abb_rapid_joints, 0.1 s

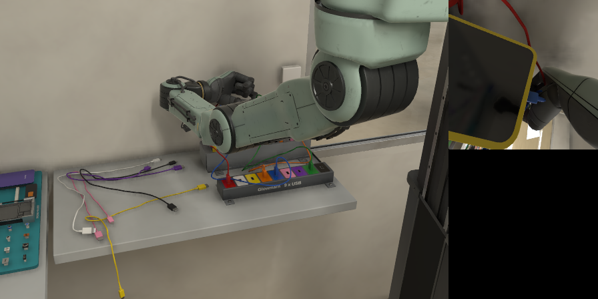R joints 63 52 36 -84 -88 18, 156 -701 1036, -96 14 -26, -18 -97 16, 0, tips 22 48 128, 26 62 129, 8 54 78, -14 50 71. Torso joints 645. Camera 285 672 1612, -2 -88 -47, -100 3 -1
MoveAbsJ [62.8,52.2,36.3,-83.7,-88.5,17.8], vmax, fine, tool0;
g_MoveTo 0.0;
Set_thumb [22.4,48.3,128.1];
Set_index [25.6,62.3,129.5];
Set_middle [8.3,53.9,77.8];
Set_ring [-13.5,49.9,71.3];
Set_torso [644.8];

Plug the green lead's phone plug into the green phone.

MoveAbsJ [62.6,52.8,34.5,-84.9,-88.7,18.5], vmax, fine, tool0;
g_MoveTo 7.0;
Set_thumb [22.5,37.3,129.2];
Set_index [23.6,76.3,130.5];
Set_middle [8.2,53.1,88.1];
Set_ring [-13.5,47.9,79.3];
